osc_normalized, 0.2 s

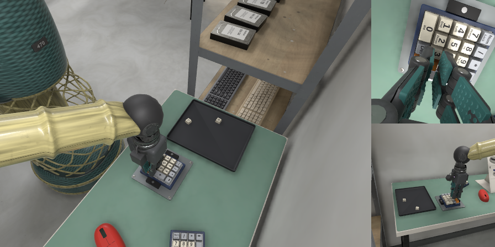R 723 -198 61, 0 0 -100, 99 -11 0, 10. Camera 905 -425 658, -21 55 -81, 92 39 3

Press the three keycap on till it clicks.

[-0.001, -0.001, 0.062, 0.000, 0.000, -0.001, 0.61]
